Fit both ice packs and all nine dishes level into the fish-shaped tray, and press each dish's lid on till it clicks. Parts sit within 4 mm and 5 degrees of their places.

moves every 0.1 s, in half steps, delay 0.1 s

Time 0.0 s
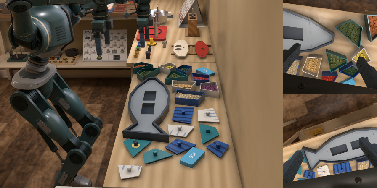C527 R454635627499600500520500598110e385573599 L497653697501600500519500598110e468609765

hold
B501499501
B502495504
B505490507
B508484511
B510479515
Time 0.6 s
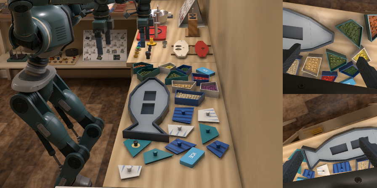C527 R456635626499600500518500598110e388573595 L498653696501600500518500598110e469609763

B512475518
B514472520
B515469523
B516467525
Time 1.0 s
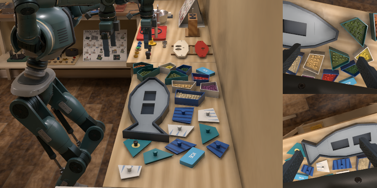C527 R464635619499600500513500599110e399573584 L502653691501600500512500599110e469609756

B518465526
B519464526
B519463527
B518463527
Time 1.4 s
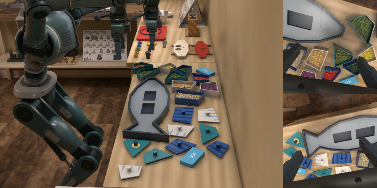C527 R475635610499600500505500600110e414573570 L508653685501600500504500600110e470609747

B517465526
B516467524
B515469523
B514472521
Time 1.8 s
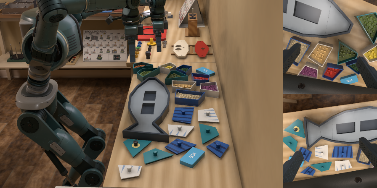C527 R487635602499600500497500600110e428573558 L514653680501600500497500600110e471609739

B512476517
B510481514
B507485511
B505490508
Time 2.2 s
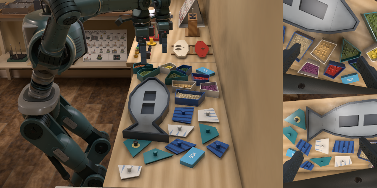C527 R496636598499600500492500600110e438573551 L519653677501600500492500600110e472609734

hold
hold
hold
hold
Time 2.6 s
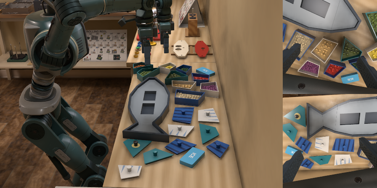C527 R497635597499600500491500600110e439573550 L519653676501600500491500600110e472609734

hold
hold
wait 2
R502498496500502500500
R503496486500506498500
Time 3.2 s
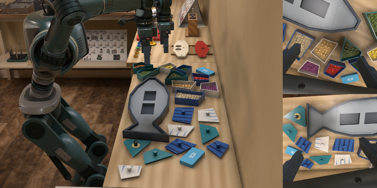C527 R497635597499600500492500600110e439573550 L519653676501600500491500600110e472609733

R504492472500512496500
R506490460502518494500
R509486447502522494500e471506478
R508486435502528492500e465506476
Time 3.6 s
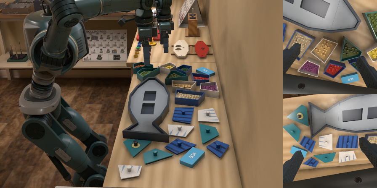C527 R498634590503600500502500600110e435574546 L519653676501600500491500600110e472609733

R506486424502532492500e458512470
R501488416504536492500e454520465
R497490408506540492500e452526463
R494496404508542492500e450534461
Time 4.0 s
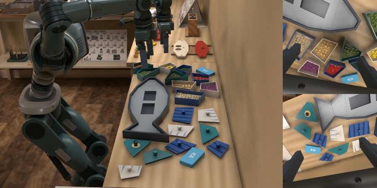C527 R499631574509600501526496596110e425578539 L519653676501600500491500600110e472609734

R490506402510544493500e452542461
R486516403512546495500e456548461
R482526407514546497500
R481538415514544499500
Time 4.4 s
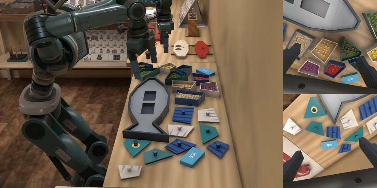C527 R497633553515599506556487582110e415589530 L519653676501600500491500600110e472609734

R484550425516542503500e474570465
R488560439518540505500e484576469
R493570452516536507500e492580472
R500576470517532509500e505580478
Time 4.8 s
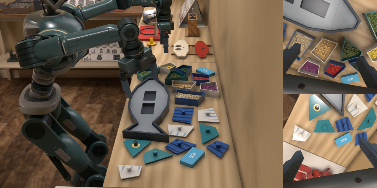C527 R494644538516598514578479558110e411605523 L519653676501600500491500600110e472609734

R507576488515528511500e519574485
R516576501513524513500e531570490
R523572513511520513500e538568492
R528564526507516514500e546562499
